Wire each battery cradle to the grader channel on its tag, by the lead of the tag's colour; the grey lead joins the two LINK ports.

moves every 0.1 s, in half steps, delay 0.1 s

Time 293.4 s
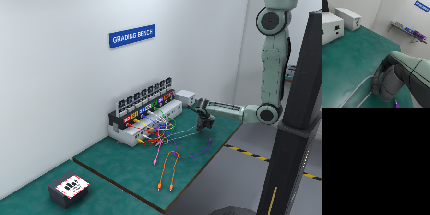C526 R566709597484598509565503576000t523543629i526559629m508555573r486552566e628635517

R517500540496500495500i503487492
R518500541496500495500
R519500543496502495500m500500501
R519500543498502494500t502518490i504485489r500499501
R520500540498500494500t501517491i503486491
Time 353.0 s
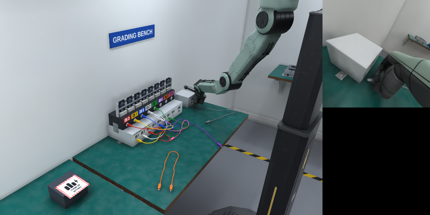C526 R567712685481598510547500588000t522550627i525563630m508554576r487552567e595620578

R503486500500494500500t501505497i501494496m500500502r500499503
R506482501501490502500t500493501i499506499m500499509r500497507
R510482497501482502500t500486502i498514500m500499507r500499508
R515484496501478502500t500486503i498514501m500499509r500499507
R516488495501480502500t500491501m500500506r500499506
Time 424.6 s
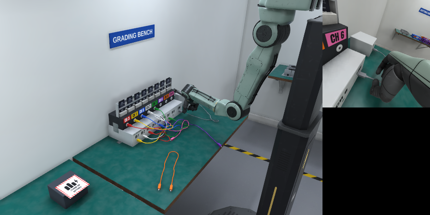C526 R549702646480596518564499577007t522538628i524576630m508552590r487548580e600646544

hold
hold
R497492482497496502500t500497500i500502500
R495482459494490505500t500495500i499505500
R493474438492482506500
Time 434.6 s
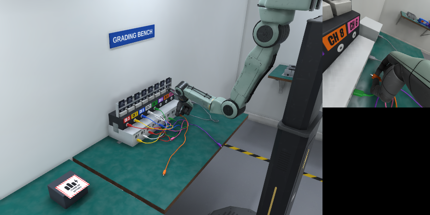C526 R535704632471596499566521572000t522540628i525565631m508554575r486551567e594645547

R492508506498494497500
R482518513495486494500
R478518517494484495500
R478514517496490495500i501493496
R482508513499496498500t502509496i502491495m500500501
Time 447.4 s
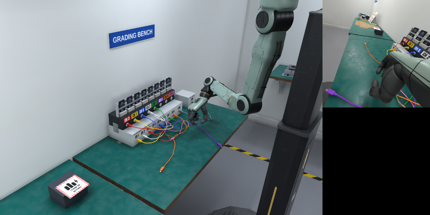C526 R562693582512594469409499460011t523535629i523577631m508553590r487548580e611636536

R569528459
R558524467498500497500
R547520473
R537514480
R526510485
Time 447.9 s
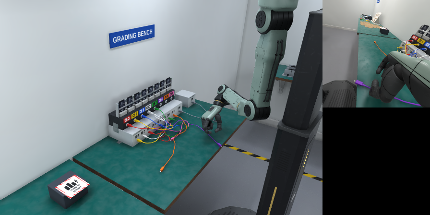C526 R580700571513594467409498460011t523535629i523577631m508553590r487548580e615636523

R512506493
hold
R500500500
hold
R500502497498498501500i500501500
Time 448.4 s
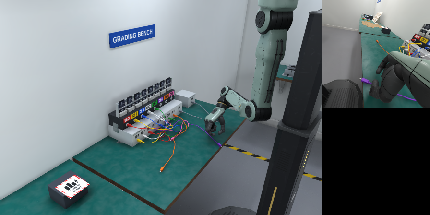C526 R583702568514593467409499459011t523535629i523577631m508553590r487548580e616636521

R504512489498492501500
R509524478500484500500
R513534470500478500500
R512538469500476500500
R509538476500482500500
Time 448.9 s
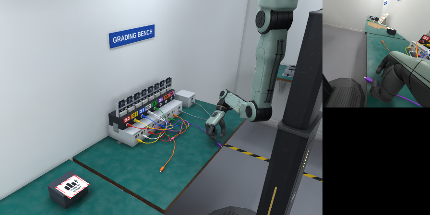C526 R585707564517593468414498449012t523535629i523578631m508553590r487548580e616636520

R505536486500490500500
R502528496
R502520499t500502500i500498500
R500510500t500505500i501495500
hold
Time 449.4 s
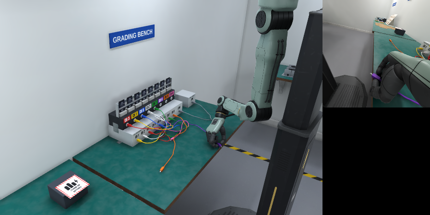C526 R587715561520593470419498442011t523535628i523578631m508553590r487548580e616636521

Ri500495500
R498508497498500501500i500495500
Ri500495500
Ri501495500
Rt498504500i501495500
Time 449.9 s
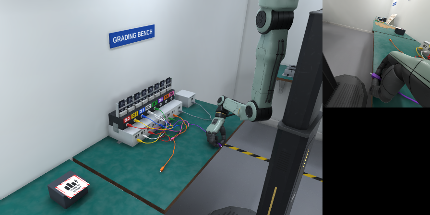C526 R587715561520593470419499442005t524537628i524570631m508553590r487548580e616636521

Ri501495500
Rt498501501i499500500
Rt499505498i501496497m500500499r500500499
Rt500510496i502491494m500499496r500500496
Rt500514494i503487492
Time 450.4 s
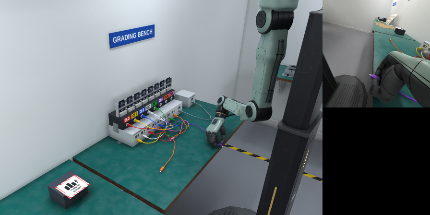C526 R587715561520593470419498442002t524538628i525566630m508553589r487548580e616636521

Ri502488493m500500496r500500496
Rt500514495m500500496r500500497
Rm500500496r500500497
Rm500500496r500501497
R498502497m500500496r500501497
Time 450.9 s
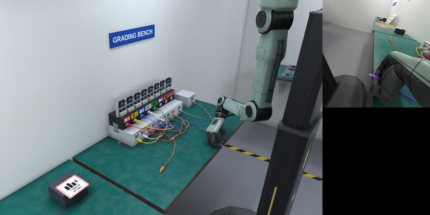C526 R587715561520593470419498442001t524539627i525565630m508552583r487548573e616636521

R498484497
R494464502499506498500i502487493m500500497r500501497
R481450522504522492500t500510496i502490495m500501497r500501497
R466446538508538487500t500507497i499492495
R453452550508550484500t501509496i498491494m500502498r500502499
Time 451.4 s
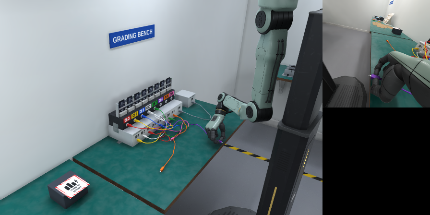C526 R585708563520593470415501448000t523540628i529565631m508553577r487550569e616636519

R447464557506558481500t502510496i501489494m500501499
R447474557504562479500t503512495i503488493
R449480553503562480500t503514494i503487492
R453482550501562482500t502513494i500487491
R456482548500562483500t502515494i499485491
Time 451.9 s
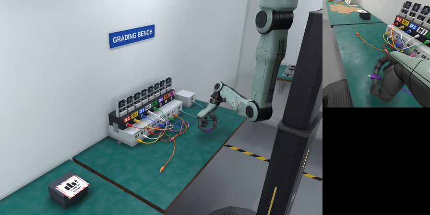C526 R571698577520591463402521500000t523540628i529565631m508554575r487552568e616636521

R457484547498562484500
R457486547498562487500
R459484545497562490500
R461482544496564491500
R459484543495564494500
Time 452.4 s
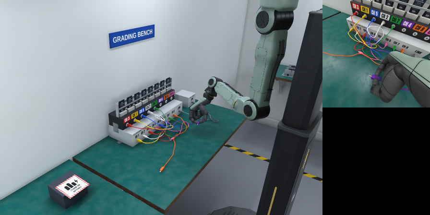C526 R559693590508587452423536553001t522540629i525565632m508554575r487552568e615636526

R459484543496564495500
R459484543499564498500
R458484541500564500500
R458484541502564499500
R458482541504562499500
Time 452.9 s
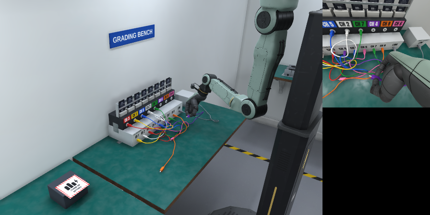C526 R546689602480586452469541586001t523540629i525565632m508554575r487552568e613636529

R457482542506560501500
R457482542506560501500
R455484543506558498500
R452484546508556497500
R451488544508552497500
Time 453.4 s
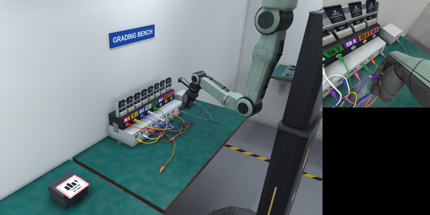C526 R533684615459588475522537590001t523540629i525565632m508554575r487552568e608636535

R451492541508548497500
R453498540506540495500
R457504537505534496500t503516492
R467510529503526498500
R477514520503518498500
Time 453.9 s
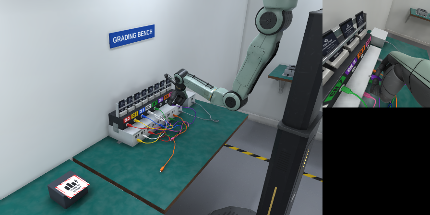C526 R520683627457590498559530575001t523540629i525565632m508554575r487552568e593632545

R487510510t503514494i503487492
R497502502500502500500t503513494i503488493r500500499
R502500499t502508497i501492496
Rt502507497i500492495
hold
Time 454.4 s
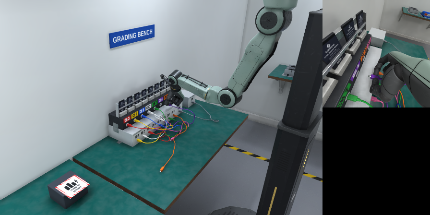C526 R516685630458591503566528570000t524540629i529565632m508554575r487552567e589630548

hold
hold
hold
hold
R487500510503498500500
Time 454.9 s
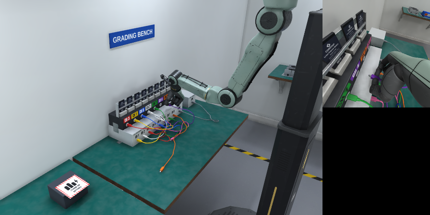C526 R516685630458591503566528570001t524539629i525565631m508554575r487552567e589630548

R473504520504496502500
R471512521502496503500
R476520518502496503500t502509496r500500501
R482518513t501510496i501491495
R487510510t501512495i501489494
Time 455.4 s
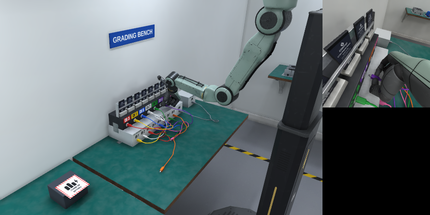C526 R510688635456590504563528573001t525539629i525565631m508554575r487552567e585628551

R490504507t501511495i501490494
R492502506t501508496i501493496r500500499
R492498506
R494500505
hold
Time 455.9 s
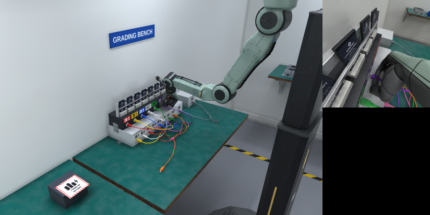C526 R508689637456590504563528573001t524539629i525565631m508554575r487552567e582627554

R497498502t502510496i502491495r500500501
Rt502512495i502489494
Rt502513494i502488493
Rt503515493i503487492
Rt502516492i503485491
hold
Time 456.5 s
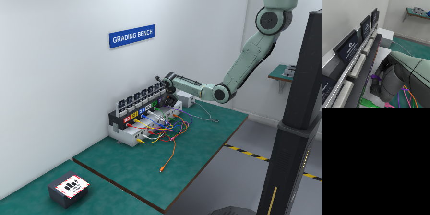C526 R507689637456590504563528573001t524540629i525565631m508554575r487552568e582627554

hold
R495500504t504525486i505477483m500500501
R491498504t505530481i506473478
R488496507i506472478
R486498508t505531481
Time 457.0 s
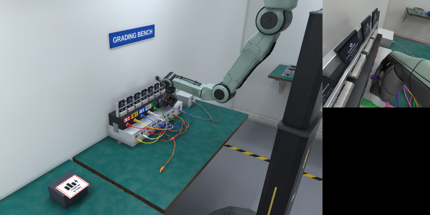C526 R507689637456590504563528573001t523540629i525566631m508554576r487552568e581626554

R484498509
R480496510
hold
R488498507
hold
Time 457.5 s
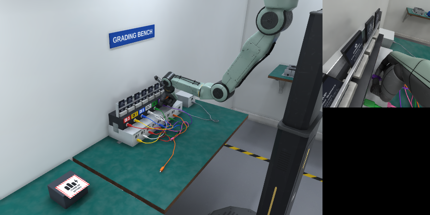C526 R506689638456590504563528572000t523541629i525566632m508554576r487552568e580625555

hold
R495498504
R500498500t505524486i505477484
R500498497t502509496i502491496
Rt499500500i499500500
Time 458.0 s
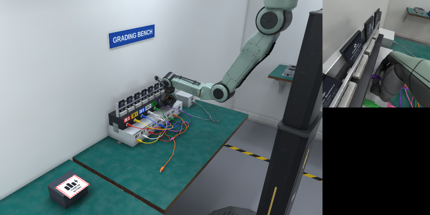C526 R506689638455589504563528573000t523541629i525566632m508554576r487552568e581626555

Rt499499500i499501500
hold
Rt500499499i500500499
Rt500497499i500502499
Rt500493500i499508499m500499504r500498503
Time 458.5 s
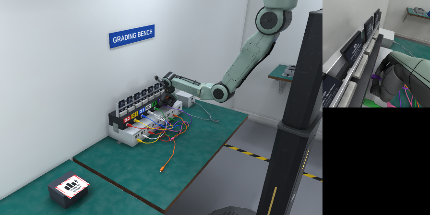C526 R506689638456590504563528573003t522539629i524568632m508554576r487552568e581626555

R500498500t500495500i499510498m500500507r500497507
Rt500499500i500506499m500500507r500497508
R502500499t500502500i500501500m499500507r500499507
R510502493502498499500t500502500m499499506r500500505
R516504488t500502500i500499500r500500503
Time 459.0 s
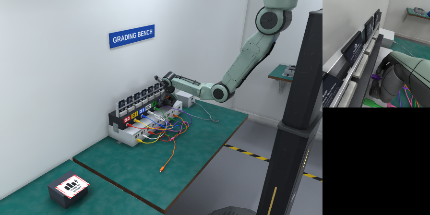C526 R506689638456590504563528573011t522535629i524577631m508553585r487548576e581626555

R518504487i500499500m500500502
R516502488i500498500m500500501
Rt500503500i501495500m500500501
Rt500503500i501495500
Rt500503500i501495500
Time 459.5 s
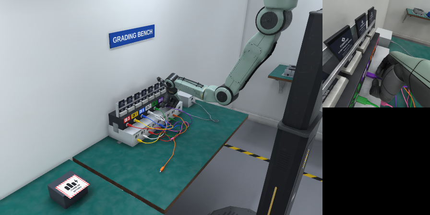C526 R510690635456590504562527574007t522537629i524575631m508552589r487549579e585628551

R500500500t500502500i500495500
Rt500502500i500495500
Rt500503500i500495500
Rt500504500i501495500
Rt500505500i501496500
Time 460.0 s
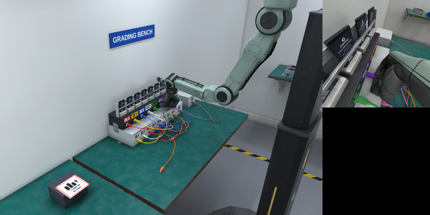C526 R510690635456590504562527574000t522541629i525567631m508552589r487548579e584628552

Rt500505497i501494497
Rt502516489i503484488m500500497r500500497
Rt504528481i506473479m500500496r500500496
Rt505531479i507471477m500500496
R495500504m500500496r500500497
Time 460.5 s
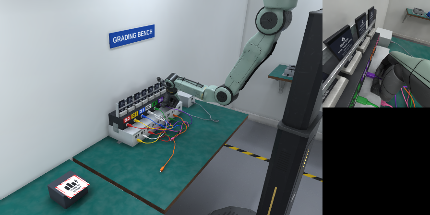C526 R510690635456590504562527574000t522542629i525565632m508553587r487549577e584628552

R489500506t505532478m500500496r500500497
R484500509m500500496r500500497
R481498512i508470475m500500496r500501497
R480496513
R476496515501498502500m500500497r500501497
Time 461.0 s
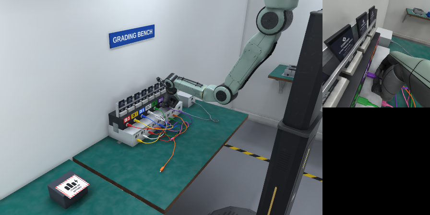C526 R509690635457590504563527573000t521544630i524566633m508553580r487549572e583627553

R475494514
R474496512t507531478i508469475m500501497r500501498
R473496510
R474498509r500502499
R476498511
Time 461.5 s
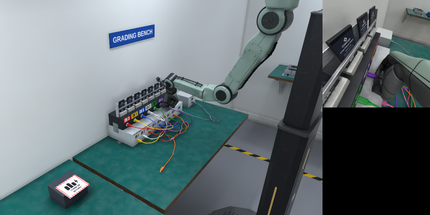C526 R509690635457590504563527573000t520545630i524567633m508554576r487551568e583627553

R477498512
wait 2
R478496511
R480494510
R478494514
R475494516
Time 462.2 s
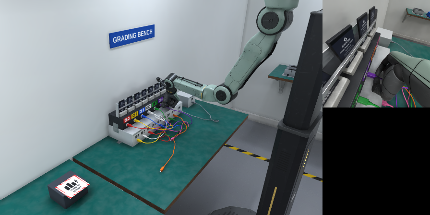C526 R509690635456590504563527573000t520545630i524567633m508554576r487552568e583627553

R473496520
hold
R472498519
R471500514
R471498514
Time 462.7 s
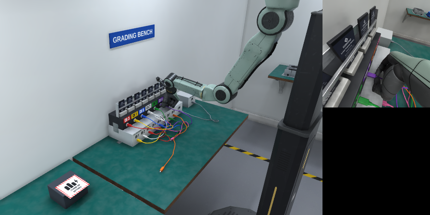C526 R509690635456590504563527573000t519545629i525565631m508554576r487552568e582627553

R471494514
hold
R472492516
hold
R473494518
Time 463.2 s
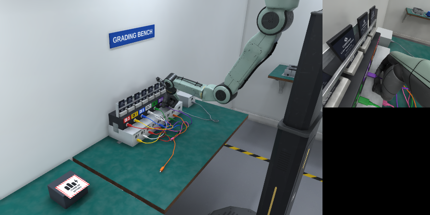C526 R509690635456590504563527573000t519546629i525565631m508554576r487552568e582627553

hold
hold
R478496511
R485496506
R491496502
R496496498t507529479i507471478
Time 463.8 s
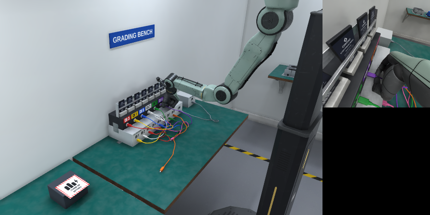C526 R509690635456590504563527573000t520546629i525565631m508554576r487552568e583628553

R499496498t505521485i505479485m500500502r500499502
R497496500t503505494i501496495m500499509r500497507
Rt502493498i499509499m500500509r500499508
Rt502492499i499511500m500499510r500499507
Rt501491501i499510501m500500506r500499506
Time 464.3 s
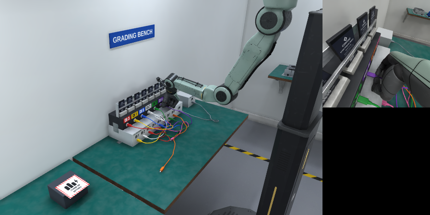C526 R509690635456590504562527574000t522545627i525568630m508553583r487550574e584628552

Rt500496502i499504501
Ri499500500
R503500498t499501500i500498500m500500501
R511492494
R520484490
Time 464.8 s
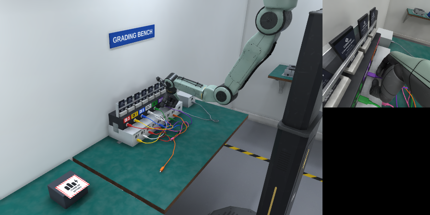C526 R509689635456590504562527574008t522537629i523576631m508553589r487549580e584628552

R529476486
R535474484
R529478486
R522484489
R511490494
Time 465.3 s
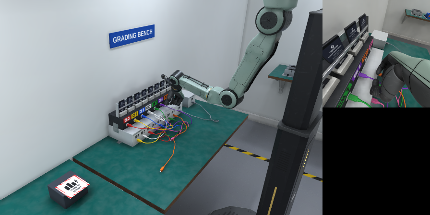C526 R516683631456590504562527574007t522538628i524575631m508553590r487549580e590631547

hold
hold
R498498481500494500500t501497500i500503500
R495494456502486499500t500496500i499504500
R490492430503476498500
